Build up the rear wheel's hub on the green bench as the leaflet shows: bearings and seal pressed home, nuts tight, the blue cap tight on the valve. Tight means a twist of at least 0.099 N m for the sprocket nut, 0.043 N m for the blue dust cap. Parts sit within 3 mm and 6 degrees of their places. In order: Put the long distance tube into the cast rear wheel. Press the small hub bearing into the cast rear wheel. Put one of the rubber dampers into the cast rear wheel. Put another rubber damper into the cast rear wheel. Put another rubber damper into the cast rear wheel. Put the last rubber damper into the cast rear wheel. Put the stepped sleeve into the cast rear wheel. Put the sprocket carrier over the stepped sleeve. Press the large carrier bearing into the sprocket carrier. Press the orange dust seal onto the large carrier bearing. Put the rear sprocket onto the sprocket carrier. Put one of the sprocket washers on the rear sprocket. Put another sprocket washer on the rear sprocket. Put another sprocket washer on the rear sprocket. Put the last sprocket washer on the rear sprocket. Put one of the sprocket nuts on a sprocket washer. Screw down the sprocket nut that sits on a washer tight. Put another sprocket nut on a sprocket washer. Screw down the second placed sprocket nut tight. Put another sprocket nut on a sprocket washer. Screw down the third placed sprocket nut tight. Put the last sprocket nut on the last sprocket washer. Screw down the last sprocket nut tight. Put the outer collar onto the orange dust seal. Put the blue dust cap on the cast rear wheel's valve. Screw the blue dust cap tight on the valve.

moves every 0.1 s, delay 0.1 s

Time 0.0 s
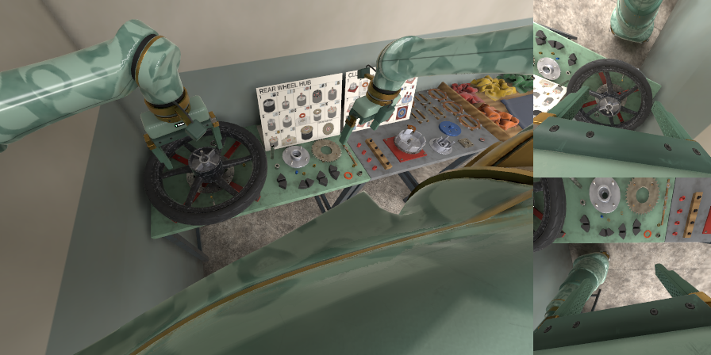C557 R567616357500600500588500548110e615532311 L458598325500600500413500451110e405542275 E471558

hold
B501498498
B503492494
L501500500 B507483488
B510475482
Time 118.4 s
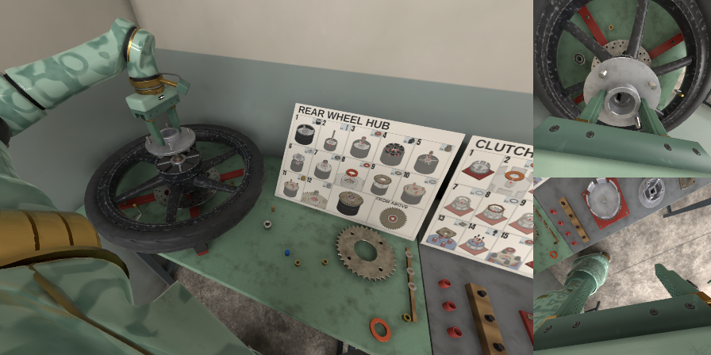C544 R629554211500600500582500443110e585489154 L433583373500600500463500407057e389543316 E535545

hold
hold
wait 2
L501503499
L501510499500500501500
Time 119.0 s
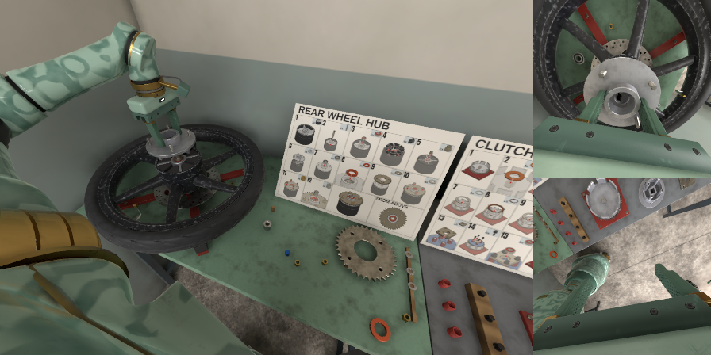C544 R629554211500600500582500443110e585489154 L433584373500600500463500407057e389543316 E535545

L501515499
L500516499
L500514499
L500511499
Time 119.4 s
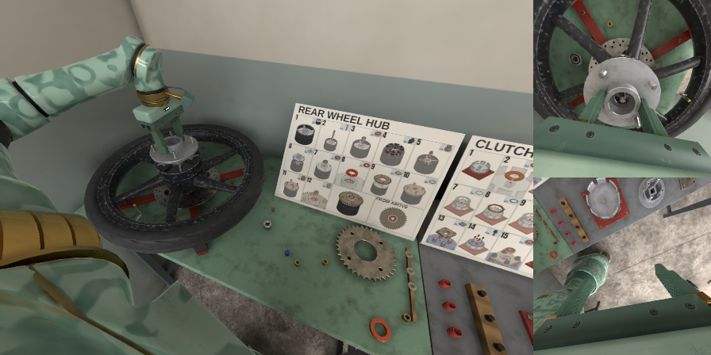C544 R629554211500600500582500443110e585489154 L433591373499600500463500407057e388544316 E535545

L500509499
L499509499
L500508500
L500506499
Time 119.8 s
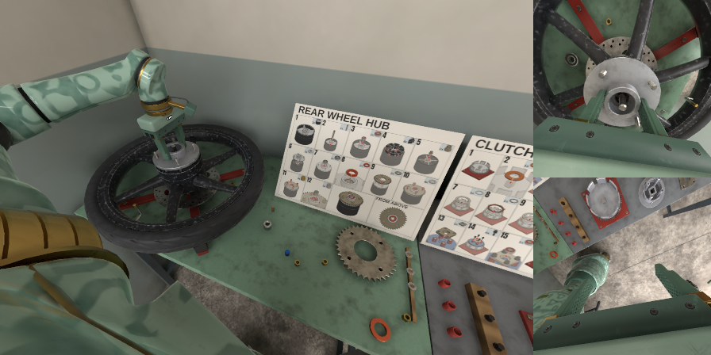C544 R629554211500600500582500443110e585489154 L433596373499600500463500407057e388545316 E535545

L500502499
hold
L500498500
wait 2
L500499499500500500510
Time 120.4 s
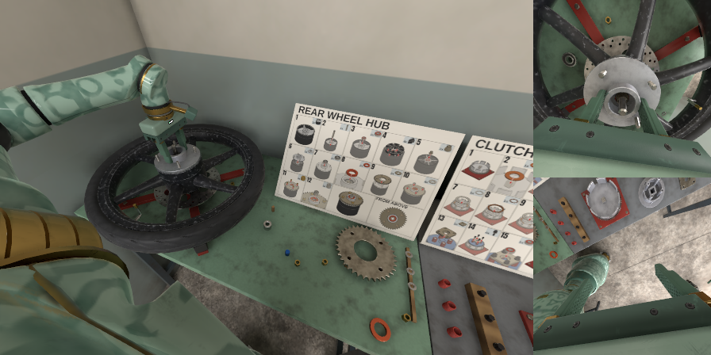C544 R629554211500600500582500443110e585489154 L433599373499600500463500407057e388545316 E535545

hold
hold
L500500500
L500499500
